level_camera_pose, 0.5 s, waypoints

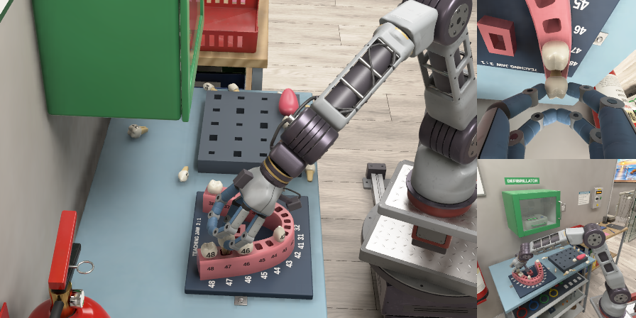R -7 990 1088, -60 79 -13, 21 1 -98, 22, tips 18 -19 146, 18 19 147, -18 5 142, -18 -5 141. Base. Camera 1100, 2 60 80, 100 -3 0
R498748522440579487521501402022t500500500i500500500m500500500r500500500 B500500500

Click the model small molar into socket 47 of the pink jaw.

R498755522440579488521501402006t500534480i500451467m500469477r500532477
